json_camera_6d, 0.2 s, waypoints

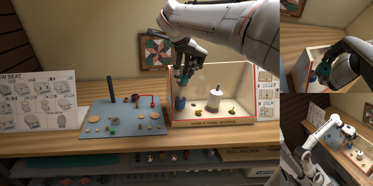R 201 -77 654, 6 83 55, 73 -41 54, 43, tips 21 33 176, 34 97 177, 9 99 178, -14 61 80, -31 59 72. Base. Camera 531, -5 -84 -54
{"arm": {"position": [0.201, -0.077, 0.654], "rotation": [-0.679, -0.368, 0.635, 0.732, -0.413, 0.542], "gripper": 0.043, "thumb": [0.021, 0.033, 0.176], "index": [0.034, 0.097, 0.177], "middle": [0.009, 0.099, 0.178], "ring": [-0.014, 0.061, 0.080], "little": [-0.031, 0.059, 0.072]}, "base": [0.000, 0.000, 0.000]}

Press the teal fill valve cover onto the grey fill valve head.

{"arm": {"position": [0.201, -0.078, 0.653], "rotation": [-0.678, -0.368, 0.636, 0.732, -0.412, 0.543], "gripper": 0.039, "thumb": [0.021, 0.032, 0.176], "index": [0.034, 0.099, 0.177], "middle": [0.009, 0.100, 0.178], "ring": [-0.013, 0.061, 0.080], "little": [-0.032, 0.059, 0.072]}, "base": [0.000, 0.000, 0.000]}
